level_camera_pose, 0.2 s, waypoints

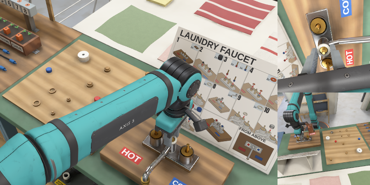R 93 756 551, 0 100 0, -58 0 -81, 29. Camera 873, 0 72 69, 100 0 0
R523689388500600500442500419029

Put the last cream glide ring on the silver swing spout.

R523689388500600500442500419018
